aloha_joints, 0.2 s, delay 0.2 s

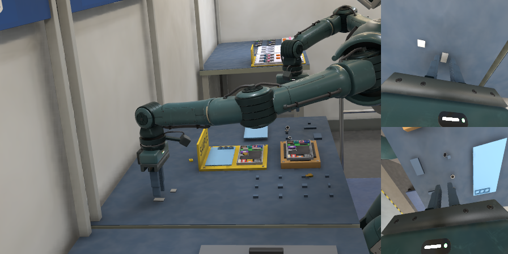R joints 105 49 -110 121 94 -77 -39, 380 -180 97, 0 0 -100, 94 34 0, 16. L joints 79 53 -85 57 -93 83 20, 547 459 33, -1 0 -100, -26 97 0, 25. Torso joints 343. Base. Camera -207 1544 592, 49 -83 -29, -87 -48 -9
[1.372, 0.920, -1.481, 1.001, -1.631, 1.453, 0.344, 0.23, 1.840, 0.851, -1.928, 2.119, 1.646, -1.347, -0.688, 0.15, 0.343, 0.000, 0.000, 0.000]

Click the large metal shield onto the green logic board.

[1.361, 0.910, -1.480, 0.982, -1.631, 1.436, 0.343, 0.23, 1.840, 0.851, -1.928, 2.119, 1.646, -1.347, -0.689, 0.15, 0.343, 0.000, 0.000, 0.000]
